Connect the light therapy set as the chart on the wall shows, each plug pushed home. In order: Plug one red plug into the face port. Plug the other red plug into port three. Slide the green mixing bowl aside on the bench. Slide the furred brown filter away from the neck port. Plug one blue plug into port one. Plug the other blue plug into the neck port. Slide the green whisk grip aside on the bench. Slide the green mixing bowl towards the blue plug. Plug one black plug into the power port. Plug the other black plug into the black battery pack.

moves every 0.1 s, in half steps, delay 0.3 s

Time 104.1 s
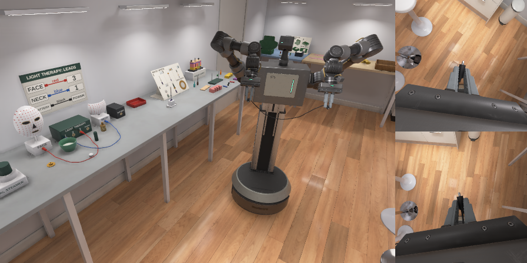C530 R579639573491589454402500519013e538570644 L684639553491589455402500519013e747566606

R498496508 L498496506 B518501515
L496496505 B509501506
R496498507
hold
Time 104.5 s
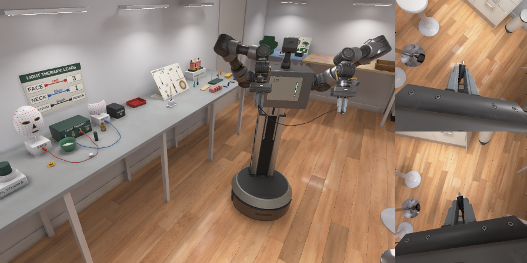C530 R589639550496589454400500510013e541570617 L696639540496589454400500509013e753566600

L499498504
R502498501 L502500501500502500500
hold
hold
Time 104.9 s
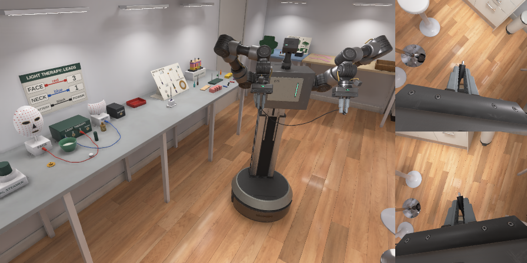C530 R589639549496588453400500509013e541570614 L696639539496589454400500509013e753566598

hold
hold
hold
hold
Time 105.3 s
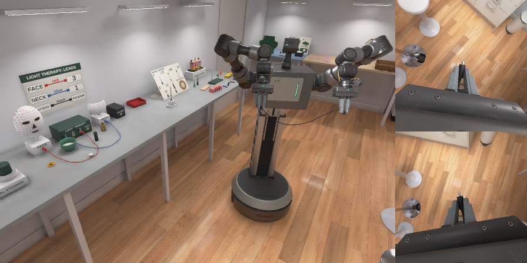C530 R590639548496588453400500509013e542570614 L697639539496589454400500509013e753566598

hold
B502500497
B506500493
B510500486
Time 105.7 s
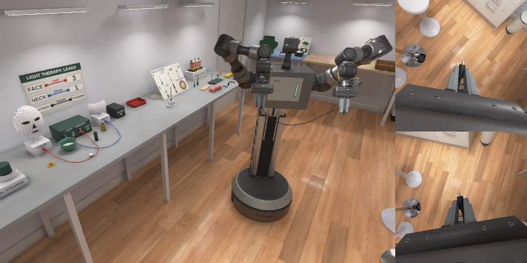C530 R590639549496588453400500509013e542570614 L696639539496589454400500509013e753566599

B514500478
R497502497 L497502495 B519499471
B523499465
B527499459
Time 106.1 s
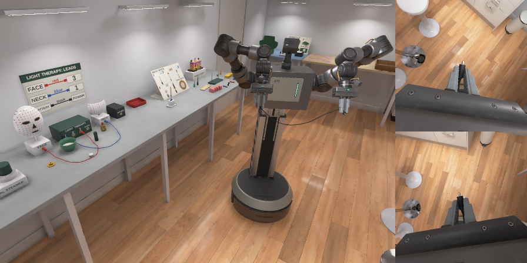C530 R588638548496588453400500510013e541570613 L695638537495588454401500510013e752566595

B531498453
L498500499 B535498447
L496500499 B538497444
B543497439
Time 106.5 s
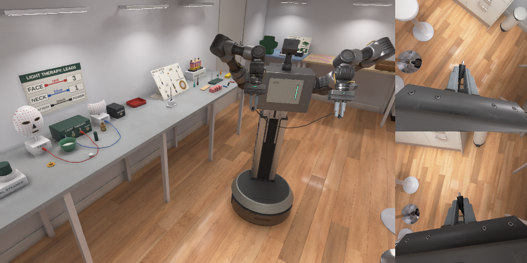C530 R578639545492588454401500517013e534570614 L684639526492589454402500517013e744566578

R496500501 L496500499 B546496435
B548496433
B551496430
B554495428
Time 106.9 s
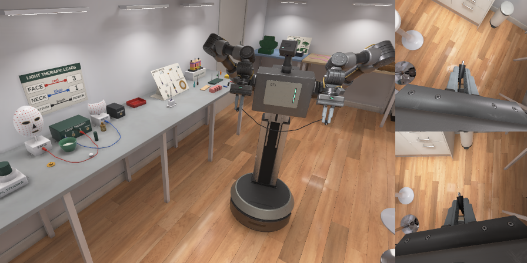C530 R557638542485588455405500531013e524570617 L659639509485588456405500532013e725566549

B556495425
B559495423
L496500501 B561495422
B563494418
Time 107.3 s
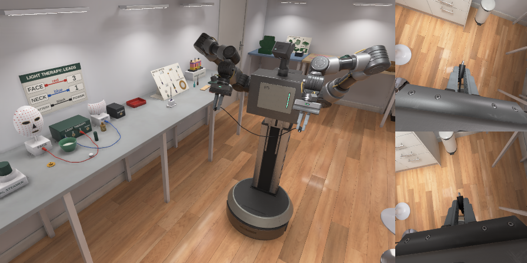C530 R525638545476588460415500552013e511570625 L616639488475589461415500553013e693566516

B564494416
B564494417
B565494417
B565494416
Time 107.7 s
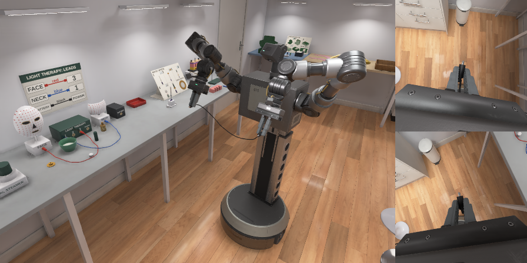C530 R492638554467588467430500571013e497570636 L567639477467589468430500572013e648566486

B564494416
B565494415
B565494415
B563494418
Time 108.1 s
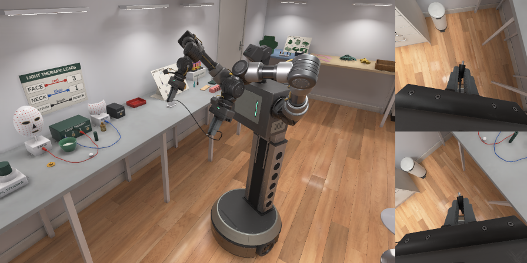C530 R460639573460588477450500587013e486570650 L513639480460589477451500587013e594566467

B564494417
B562494421
B559495424
B557495427
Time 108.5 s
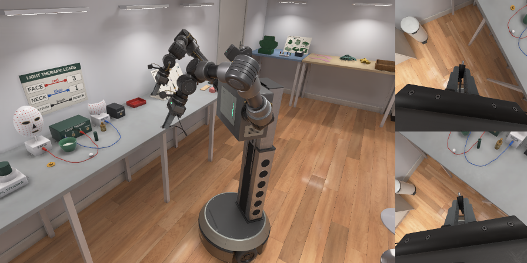C530 R434639599455588488474500597013e480570667 L461639495455589488475500597013e537566462

B554495431
B553496433
B550496438
B547496442
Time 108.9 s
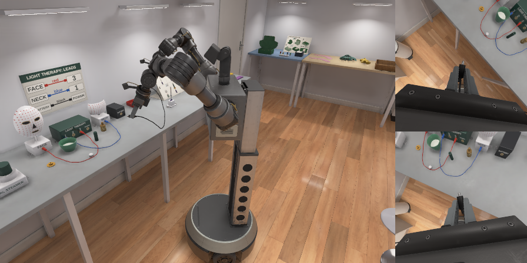C530 R417639629453588499498500600013e477570684 L418639522454589499499500600013e483566472

B543497447
L504498499 B540498454
R505498497 B537498457
B534498460
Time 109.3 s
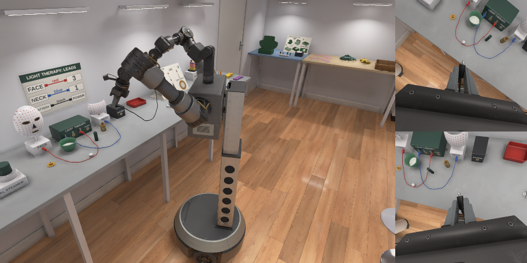C530 R409639658454588509519500598013e479570699 L387639553455589509520500598013e441566490

B529499467
B525499473
L503498497 B521499477
B517499481
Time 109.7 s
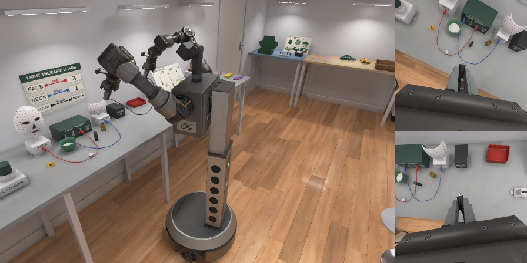C530 R406639677456588515532500595013e482570709 L371639576456589515533500594013e413566508

R501496496 L504498495 B513500487
B509500491
hold
hold
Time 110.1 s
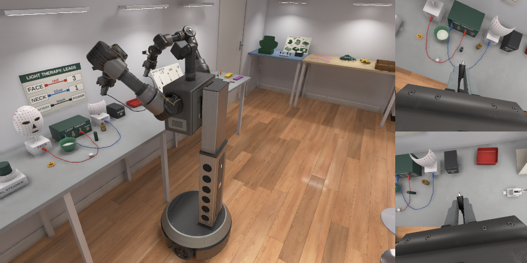C530 R406639691457588519541500591013e484570715 L361639593458589519541500591013e398566520

R505498497
hold
hold
hold
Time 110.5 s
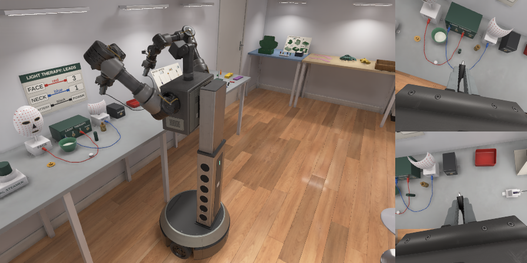C530 R404639694458588520542500591013e483570716 L358639596458589520543500590013e395566522

hold
hold
hold
hold
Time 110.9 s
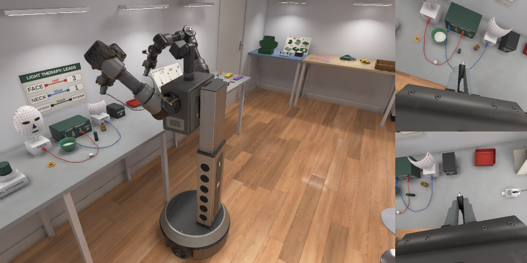C530 R405639693458588520543500590013e483570716 L359639597458589520543500590013e395566523

hold
R490514497 L493514511
R481532493500502500500 L484532522500502500500
R466558489501504498500 L469554537498504499500
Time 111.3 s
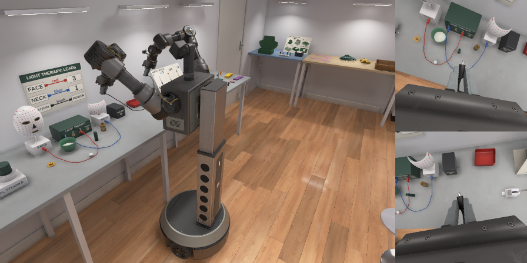C530 R405639694458588520543500590013e483570716 L359639597458589520543500590013e395566523

R452576485499506498500 L458572549499506498500
R444586485498508499500 L454582556501508498500
R444588485498508499500 L453584558501508498500
R446588485500506500500e423544477 L454584556500506500500e460552562
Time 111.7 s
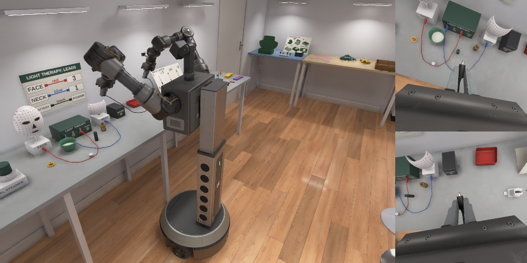C530 R402644692458589521544500590013e478572715 L356644601458589520545500589013e391569528

R445586487500506500500e428546476 L452582553500506500500e465552559
R441586494500508500500e429554479 L451582551502506501500
R437586502498508499500e433562480 L446582547500508500500
R435586509498506499500 L438584543500508500500
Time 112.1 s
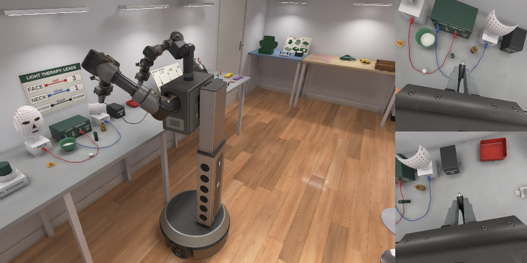C530 R392660690461589522548500588013e461581712 L348659611461590521548500587013e381579540

R434584515500506500500 L436584538500506500500
R435580520500504500500 L433582534502504501500
R434578521 L432582529e474586536
R438580523 L434584523502502501500e477588537
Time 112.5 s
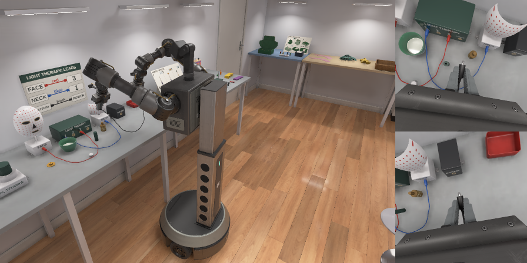C530 R378680689463590523553500585013e448593707 L336678622463590523553500585013e375592551

R440584521 L438588521e484588537
R449588519e466586487 L443592518
R457590515e471590486 L452594516e493596535
R468584512 L464588511
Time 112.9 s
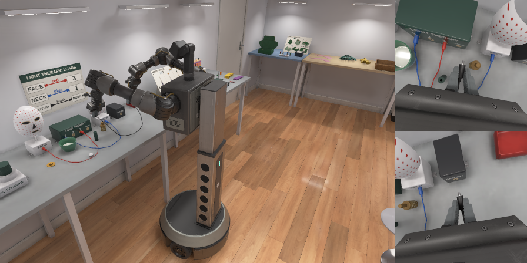C530 R365697693464590524555500584013e438607704 L322696629464590524555500584013e370609560

R475572508 L473578507
R482552504 L481558503
R489536503e495546496 L487540501
R493518502 L493518502
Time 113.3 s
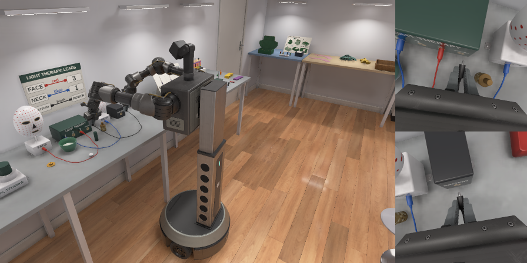C530 R356715697464590524555500584013e431624700 L312715632464590524555500583013e369627567

R499508502500502500500 L498508501
hold
L501500498
hold
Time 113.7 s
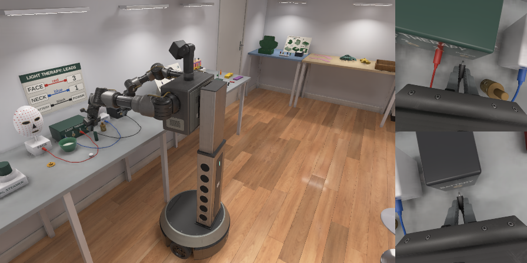C530 R353724698464590524555500584013e430633699 L309724633464590524555500583013e369635571

R500500500
hold
R497500503 L498498501
R488500507 L491498502
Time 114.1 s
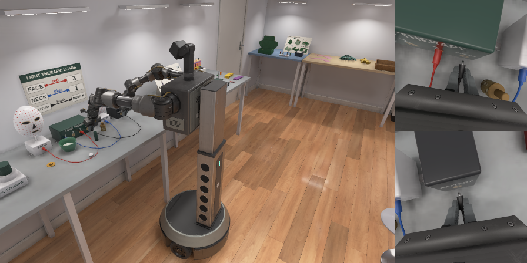C530 R353724697464590524555500583013e430633698 L309724633464590524555500583013e370636571

R485500508501500502500 L491498504499500502500
R490500508 L493500504
R493498504 L495500505
R493498504 L495498505
